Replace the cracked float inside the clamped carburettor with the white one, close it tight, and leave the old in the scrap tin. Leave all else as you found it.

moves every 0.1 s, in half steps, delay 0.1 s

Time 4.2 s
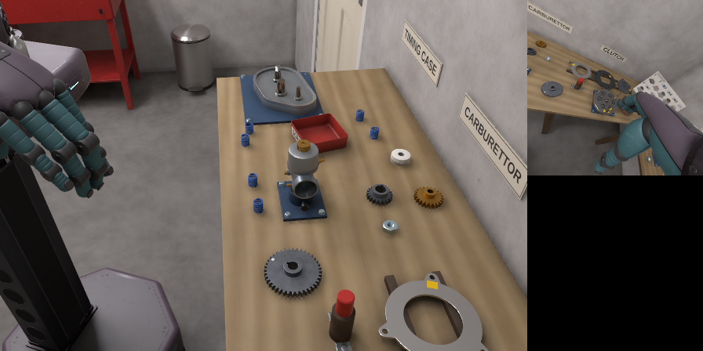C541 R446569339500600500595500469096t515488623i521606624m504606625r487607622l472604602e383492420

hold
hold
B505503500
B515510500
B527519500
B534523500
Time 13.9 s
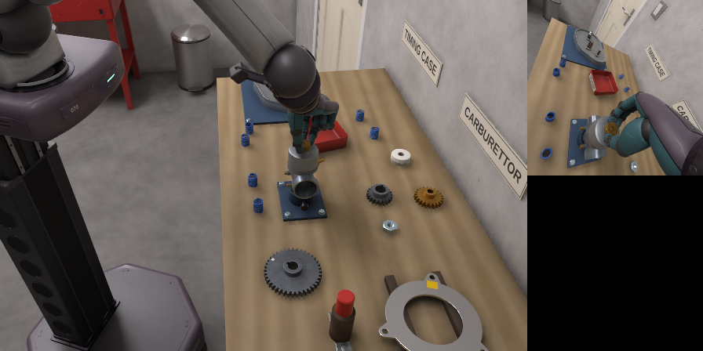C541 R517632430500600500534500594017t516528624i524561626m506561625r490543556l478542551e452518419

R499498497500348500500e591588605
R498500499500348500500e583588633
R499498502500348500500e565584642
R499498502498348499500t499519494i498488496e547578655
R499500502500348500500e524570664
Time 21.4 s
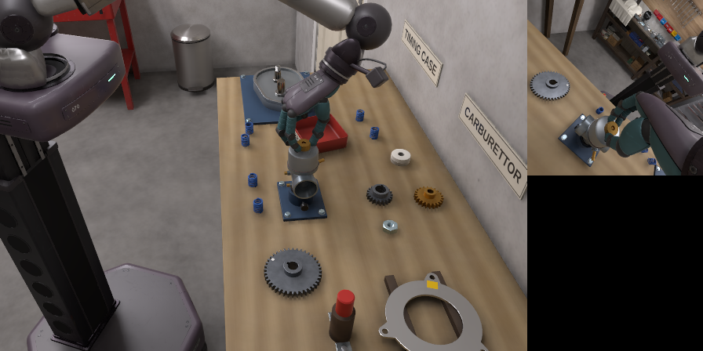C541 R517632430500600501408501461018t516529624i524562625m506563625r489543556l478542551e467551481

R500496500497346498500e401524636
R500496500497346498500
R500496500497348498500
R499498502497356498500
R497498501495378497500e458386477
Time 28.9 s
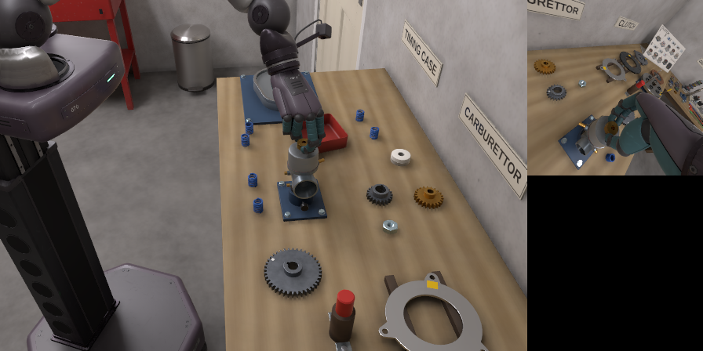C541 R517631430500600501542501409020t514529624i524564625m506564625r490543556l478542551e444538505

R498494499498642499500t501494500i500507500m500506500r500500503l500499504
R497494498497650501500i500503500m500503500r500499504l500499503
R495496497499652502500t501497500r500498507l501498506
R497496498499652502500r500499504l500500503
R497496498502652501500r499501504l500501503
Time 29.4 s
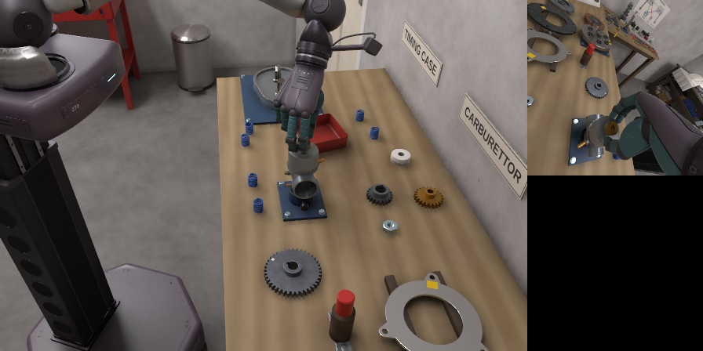C541 R517631430501600500438501422033t515523624i524570625m507571625r490541561l478540555e461562498

R497496498502650501500r500500502l500500502
R495498497502650501500r500500502l500500502e563466360
R495496497502650501500e546428353
R497494498502652501500r500499501l501500501e526408357
R497492501503652499500r500499501e509414384
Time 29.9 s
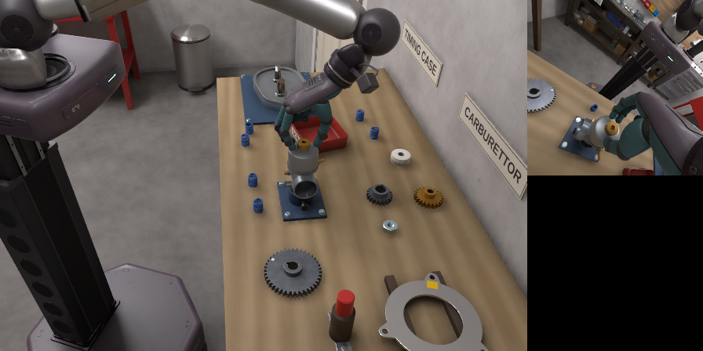C541 R517631429501600499400501510033t515522624i524570625m507571625r490541564l478540558e472559475

R497492501503652499500
R499494502503650499500r500500501l500499501
R499494502503650499500
R497496501503652499500
R498496499503652499500
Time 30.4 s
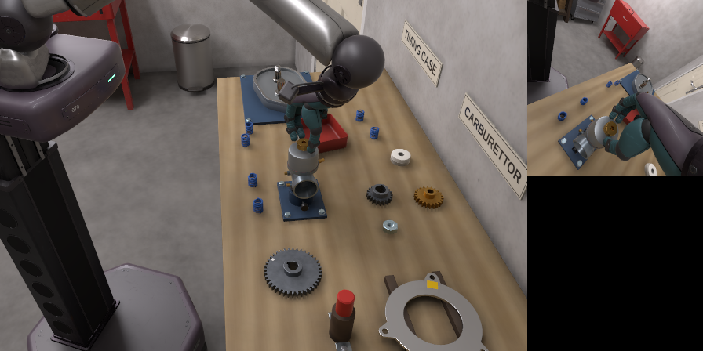C541 R517631430500600499465501594033t515522624i524570625m507571625r490540566l478539560e472543460

R497496498501650498500
R497496498501650498500e451442561
R497498498500650500500
R497498498500650500500
R497498498498648499500e431464598
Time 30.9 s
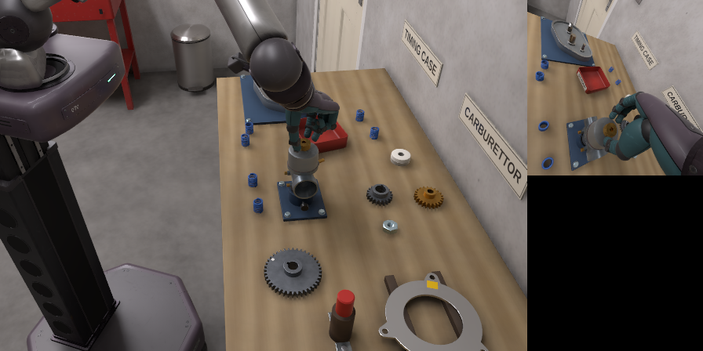C541 R517631430500600500570500572033t515522624i524570625m507571625r490540566l478539560e462530469

R495498497498644499500
R494500498498638499500t500502500i500498500m500497500e431484591
R496500499498618499500t500504500i500497500m500496500
R498500499498592499500m500496500e458488539
R500498500497568498500i500497500m500496500
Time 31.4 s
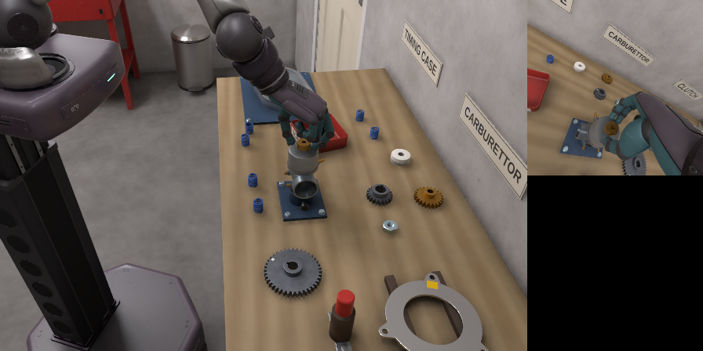C541 R517631430499600501595501469028t515525624i524568625m506568625r490540566l478539560e447523488

R501498498497540498500t500503500i500497500m500496500
Ri500497500m500496500
Rt500503500i500497500m500495500
Rt500498500i500497500m499500500
Ri500497501m500501500
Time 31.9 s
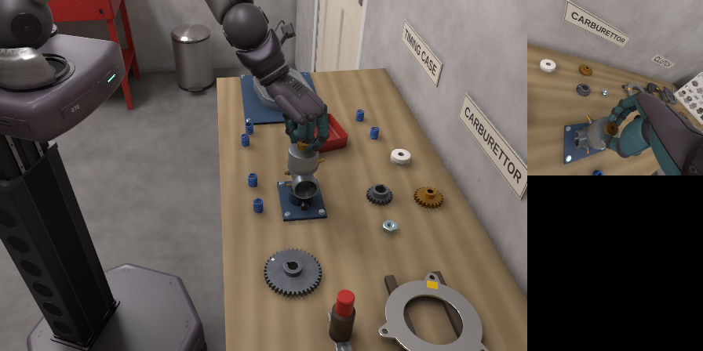C541 R517631429500600500585500447022t515527624i524564625m507564626r490540566l478539560e445523490

Ri500496500
R497500501502488501500t500503500i499500500m500497499e505500496
R496500499502468501500t500509498i499498498m500494498r500500498l501500498e511502490
R497500498500448500500t501514497i499495498m500492497r500500497l501500497
R498498499500422500500t501513497i499494498
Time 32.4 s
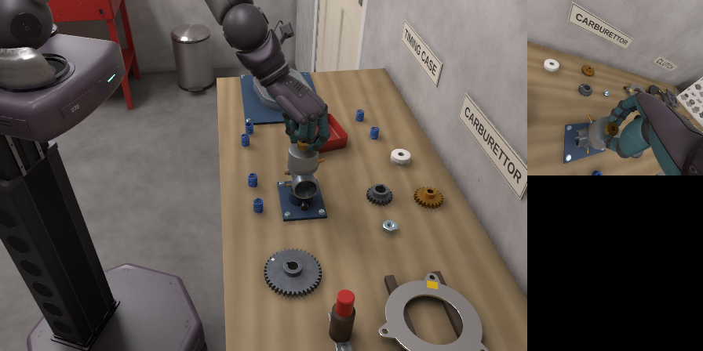C541 R517631430499600500590501456020t515529624i523563625m506564625r490540565l479539559e446523489

R498498499501400498500m500492497r500500497l501500497e547518457
R498498499501380498500r500500497
R498498499501364498500l501500498
R498498499501356498500r500500497l500500498e571532406
R498498499501352498500
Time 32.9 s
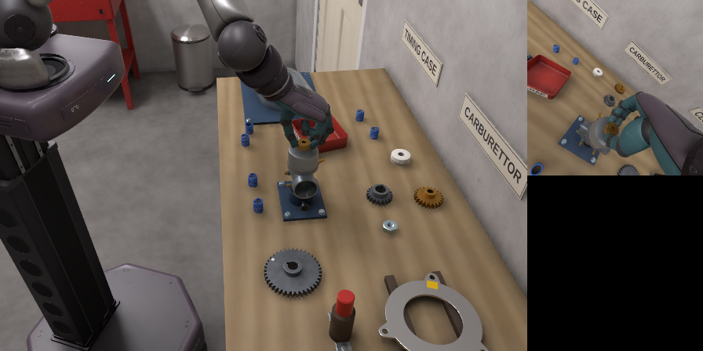C541 R517631430499600499597501525019t516528624i523562625m507562625r490540561l479539555e455526479

R497498498501350498500t499513496m499494498r500501497l500500498
R497498498503350499500
R497498498502350501500e550566442
R497498498502350501500t498513496m500495498r499501498l500501499
R498498499500350500500
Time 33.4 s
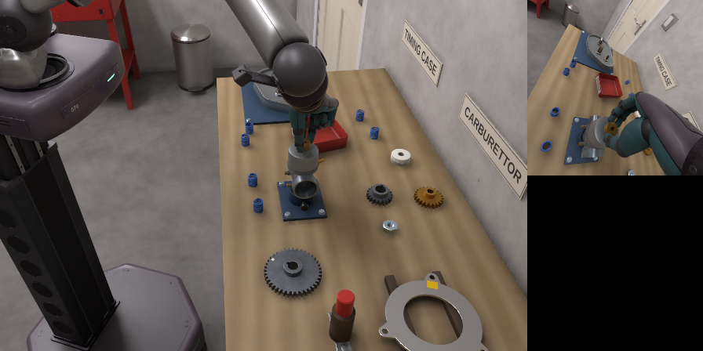C541 R517631430501600499521500598019t517528624i523562625m506562625r491541558l479539553e468536462

R498498499500350500500
R498498499499350502500t497512497r500501499l500501499
R498498499499348502500
R500498500499348502500
R500500500499348502500e484528583
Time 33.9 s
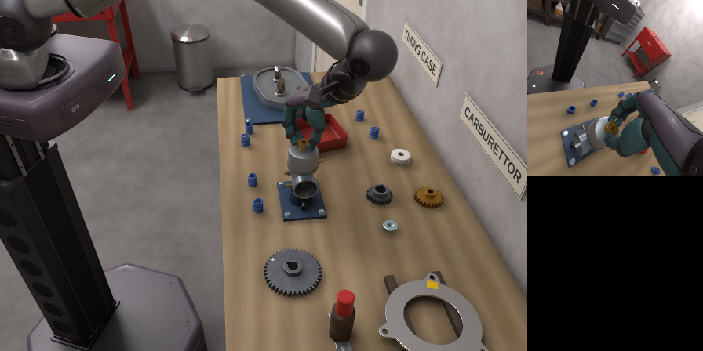C541 R517631429501600500422500562019t515529624i523562625m506563625r490542556l478541551e473548462

R499500502497350501500
R499500502498350499500e457512625
R499500502498348499500e438528650
R499500502497348501500e423550662
R499498502496346499500e408538652
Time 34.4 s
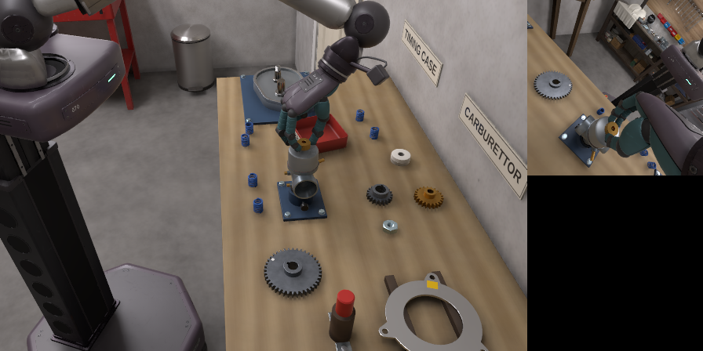C541 R517631429501600502415501448018t515529624i523562625m506562625r490542556l478541551e463554491

R499498502497348498500e402518627
R499498502497348498500
R499498502497348498500
R497498501497360498500
R497498501497380498500
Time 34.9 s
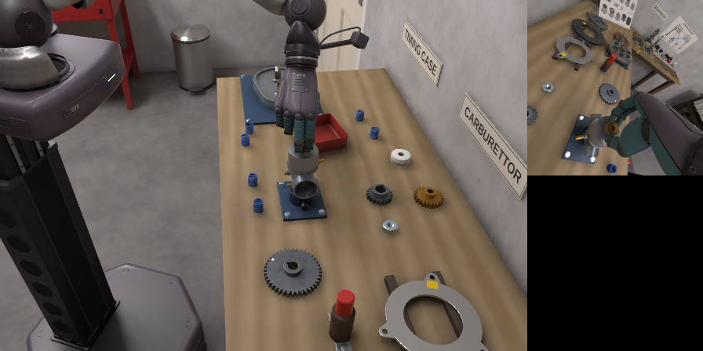C541 R517631429500600502499502400018t515529624i523563625m506563625r490542556l478541551e448551507

R497498501497430498500t500506499i500498500m500496499
R497498501497494498500t500501500i500500501m500499500
R497496501497556498500t500498500i500502500m500502500
R497496501498604499500t499496500i500504500m500505500
R499494502498632499500t500495500i500506500m500507500r500499502l500499502
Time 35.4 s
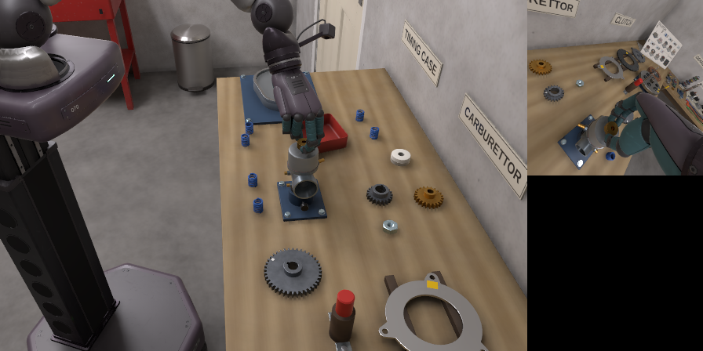C541 R517631429499600501536501407021t515528624i524564626m506564625r490542556l478541551e444540506

R498494499498646499500i500507500m500507500r500497503l501497503
R497496498500650500500i500504500m500504500r500499506l501499505
R495496497500650500500m500501500r500499504l500499503
R495496497502650501500r500500503l500500502
R497496498502650501500r500500502l500500502
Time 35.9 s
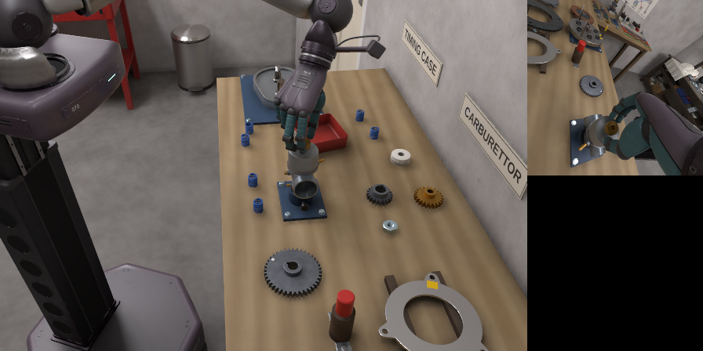C541 R517631430501600500429501429033t515523624i524571625m506572625r490540562l478539556e462563495

R497496498502650501500r500500502e572486363
R497498498502650501500r500500502e554446356
R497494498503650499500r500500502l501500502e536420357
R498492499503650499500r500500502e517410368
R498492499504650498500r500500502e503422400
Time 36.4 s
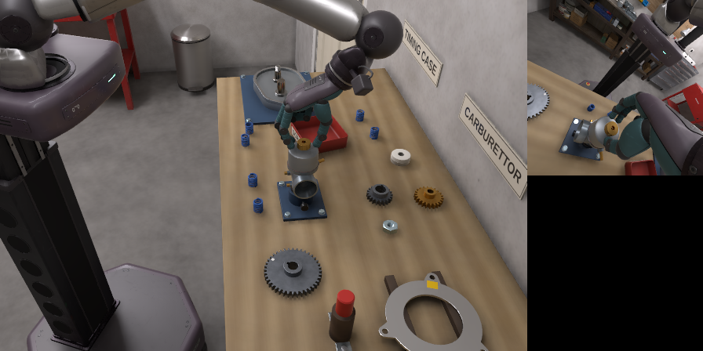C541 R517631429500600498405501532033t515523624i524571625m506571625r490540564l479539558e473553467

R499494502504650498500l500500501e491432437
R499494502504650498500
R499494502501652498500
R498496499501652498500
R498496499501650498500
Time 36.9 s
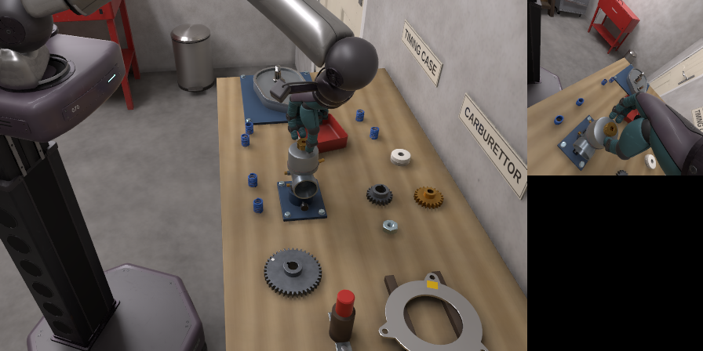C541 R517630430500600499487501599033t515523624i524571625m506571625r490540566l479539560e469539461

R498498499501650498500
R498498496501650498500e447444566
R497498498500650500500
R495498497498650499500
R495498497498646499500e430470600
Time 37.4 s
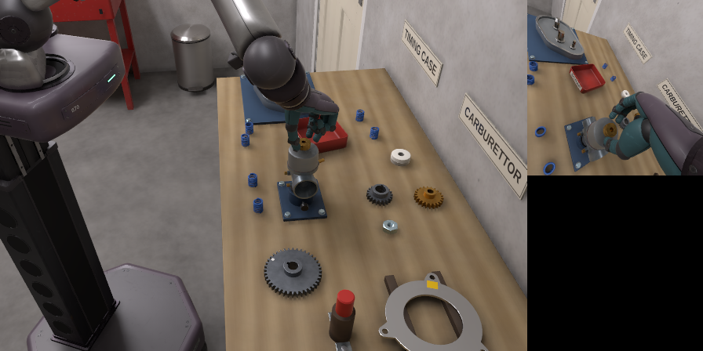C541 R518631430499600500577500564033t515523624i524571625m506571625r490540566l479539560e461529470

R494498498498640499500
R497500498498626499500t500504500i500495500m500495500e439486579
R496500499498602499500
R498500499498578499500t500504500i500495500m500495500
R498500499498556499500t500504500i500495500m500495500e479480503
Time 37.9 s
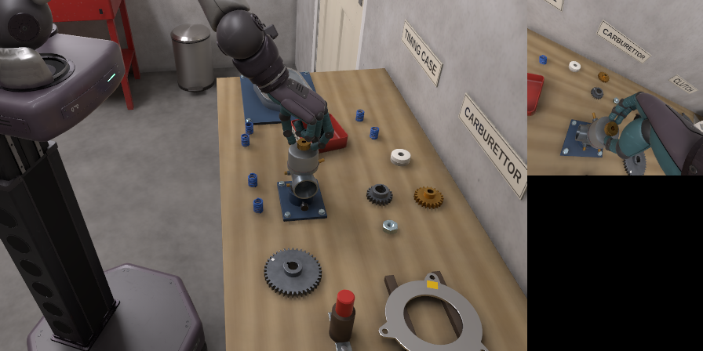C541 R517631430499600501594501465026t515526624i524567625m506567625r490540566l479539560e446523488

R501498498498532499500i500495500m500495500
R500498500498514499500t500504500i500497500m500497500
Rt501502499m500498499
Rt501508498i499497499m500497498r500500498l500500498
Rt502513496i499494498m500494497r500500497l501500497
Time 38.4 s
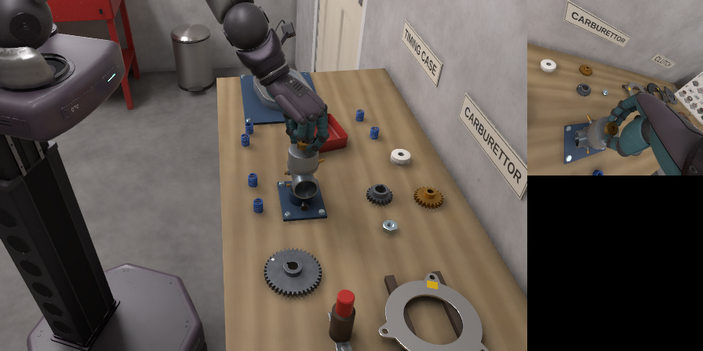C541 R517631430500600500585500447021t514528624i524563626m506564626r490540566l479539560e445521488

Rt502514496m500493497
R497498501500486500500i499493498r500500497l501501497e504502498
R498498499500468500500m500493498r500500497
R498498499500448500500l500500498
R498498499500424500500r500500497l500500498
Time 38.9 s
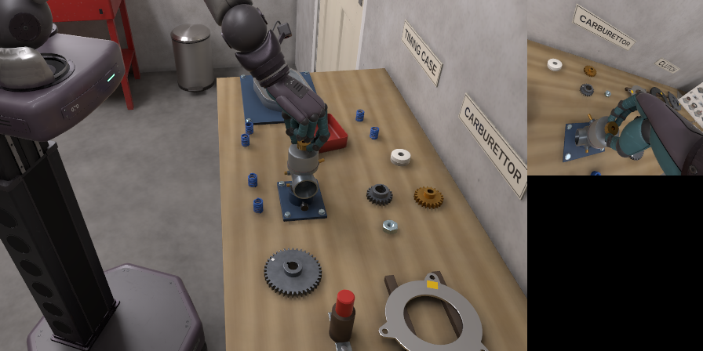C541 R517631430499600500592501461019t515529624i524563625m506563625r490540561l479540555e446521487

R498498499501400498500e543518459
R498496499501380498500r500501497l500501498
R498496499501368498500
R498498499501362498500e567532412
R498498499501358498500r499501498l500501498
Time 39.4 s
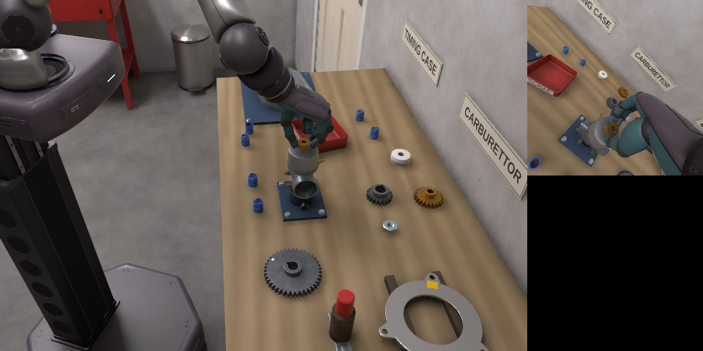C541 R517631430499600499594501534019t516528624i524562625m506562625r490541558l479540553e455524477

R496498499503358499500
R496498499502358501500
R497498498502358501500t499515496i499495498m500496498r500502499
R497498498502358501500e543566459
R497498498502358501500
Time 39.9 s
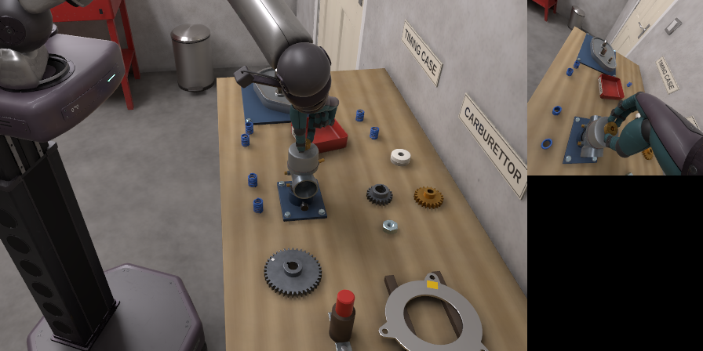C541 R517631430500600500517500599019t516528624i524562625m506562625r490542556l478541551e467534461

R498498499500358500500
R498498499499358502500
R497498501499358502500m499493497
R497498501499358502500
R498498499500358500500
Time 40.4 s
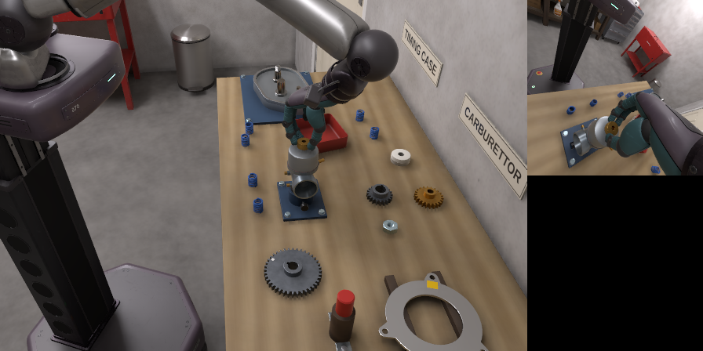C541 R517631429500600500422500563018t514529624i524563625m506563625r490543556l478541551e473546460

R500498500500372500500e487524575
R499498502497394501500
R499490502497428501500
R498482499
R498474499
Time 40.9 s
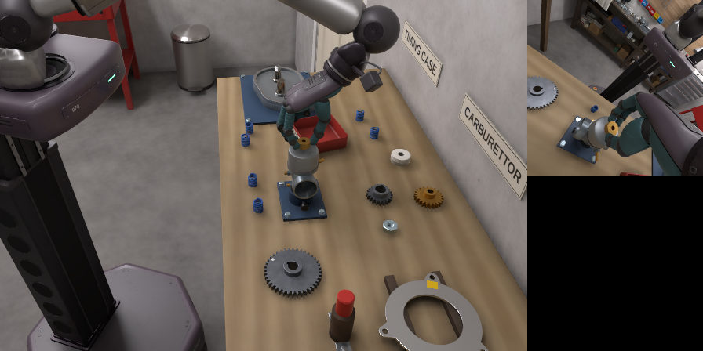C541 R517630430500600501401500488018t515529624i524563625m506563625r490543556l478541551e470550474

R498470499498496499500
R498476499
hold
hold
hold
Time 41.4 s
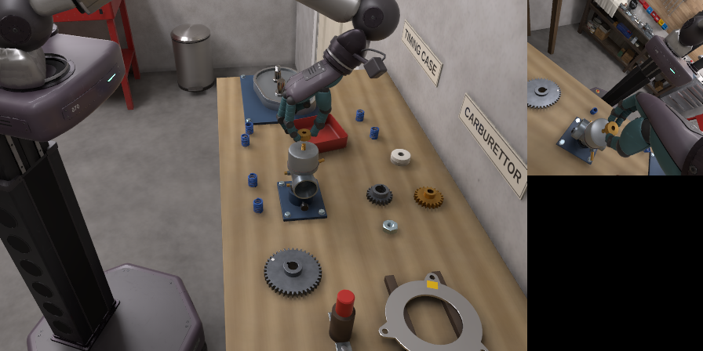C541 R517626430500600500401500486018t514529624i524563625m506563625r490543556l478541551e469548474

R493502510500512500500
R487506523500528500500
R479514543500552500500
R472522561500574500500
R464530581500596500500
R458534594500612500500
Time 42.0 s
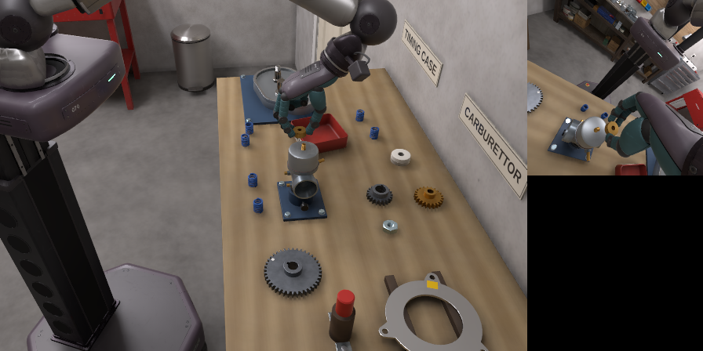C541 R515628436500600500401500512018t514529624i524563625m506563625r490543556l478541551e469548475

R455536602501622498500
R454538604503626499500
R457544596503628499500
R461554585502628501500
R470570564500628500500
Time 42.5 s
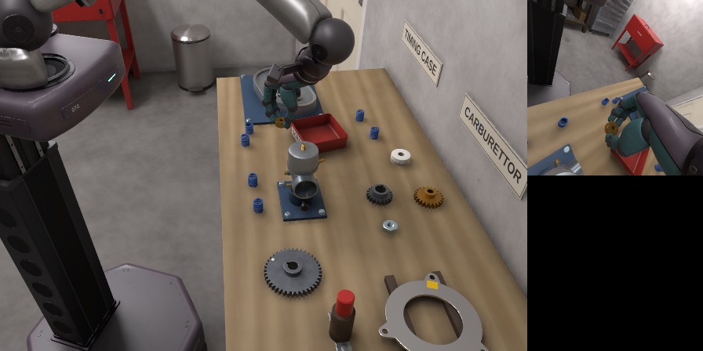C541 R506637457500600500446500584018t514529624i524563625m506563625r490543556l478541551e464541481

R479584543500626500500
R487592520501618498500e492512523
R492592505501606498500e501524520
R495580497498582499500
R496566495498558499500t503514497m500494498
